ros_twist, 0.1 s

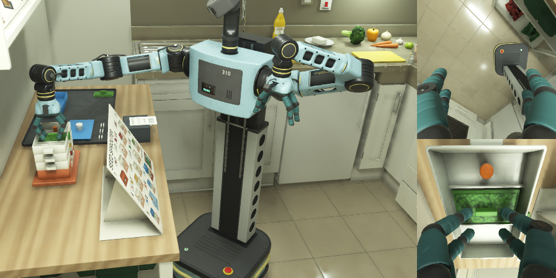R 602 -400 156, 9 10 -99, -69 72 2, 39, tips 19 -28 131, 19 28 131, -19 27 131, -19 -27 131. L 260 309 325, 0 0 -100, -8 -100 0, 112, tips 19 66 131, 19 -66 131, -19 -66 131, -19 66 131. Base. Camera 1446 802 927, -74 -46 -49, -55 83 4

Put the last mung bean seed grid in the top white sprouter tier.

right_twist: {linear: {x: 0.003, y: -0.003, z: 0.052}, angular: {x: 0.00, y: 0.00, z: 0.00}}
right_gripper: {position: 0.039}
right_thumb: {thumb_x: 0.000, thumb_y: 0.000, thumb_z: 0.000}
right_index: {index_x: 0.000, index_y: 0.000, index_z: 0.000}
right_middle: {middle_x: 0.000, middle_y: 0.000, middle_z: 0.000}
right_ring: {ring_x: 0.000, ring_y: 0.000, ring_z: 0.000}
left_twist: {linear: {x: 0.000, y: 0.000, z: 0.000}, angular: {x: 0.00, y: 0.00, z: 0.00}}
left_gripper: {position: 0.112}
left_thumb: {thumb_x: 0.000, thumb_y: 0.000, thumb_z: 0.000}
left_index: {index_x: 0.000, index_y: 0.000, index_z: 0.000}
left_middle: {middle_x: 0.000, middle_y: 0.000, middle_z: 0.000}
left_ring: {ring_x: 0.000, ring_y: 0.000, ring_z: 0.000}
cmd_vel: {linear: {x: 0.000, y: 0.000}, angular: {z: 0.00}}
